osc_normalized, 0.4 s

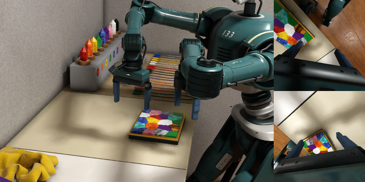R 430 25 150, -1 -1 -100, 75 -66 0, 110. L 259 100 150, 0 0 -100, -21 98 0, 110. Base. Camera 676 1389 715, -18 -92 -35, -98 18 3

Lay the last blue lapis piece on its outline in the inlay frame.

done
